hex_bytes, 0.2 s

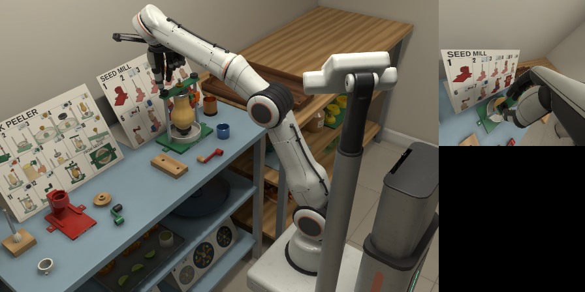R -218 700 1340, -3 100 3, 15 -2 99, 36, tips 21 38 177, 34 95 178, 9 95 178, -14 58 93, -30 55 85. Base. Camera 985, -2 59 80, 100 4 0

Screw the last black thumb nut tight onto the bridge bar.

7FB80583680B802694BD2800800800800800800800800800800800800800800800800800800
